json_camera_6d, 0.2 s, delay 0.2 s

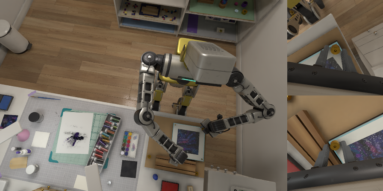R 190 382 1033, -1 30 95, 41 -87 28, 33. L 412 230 1084, -2 30 95, 60 77 -23, 33. Base. Camera 1145, 1 -30 -95
{"right": {"position": [0.190, 0.382, 1.033], "rotation": [-0.912, -0.393, 0.116, 0.410, -0.869, 0.277], "gripper": 0.033}, "left": {"position": [0.412, 0.230, 1.084], "rotation": [0.802, -0.566, 0.191, 0.597, 0.768, -0.232], "gripper": 0.033}, "base": [0.000, 0.000, 0.000]}

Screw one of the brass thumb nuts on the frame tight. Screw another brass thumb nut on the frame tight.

{"right": {"position": [0.190, 0.382, 1.033], "rotation": [-0.888, 0.435, -0.150, -0.459, -0.848, 0.264], "gripper": 0.033}, "left": {"position": [0.412, 0.231, 1.084], "rotation": [-0.012, -0.953, 0.304, 1.000, -0.007, 0.019], "gripper": 0.033}, "base": [0.000, 0.000, 0.000]}
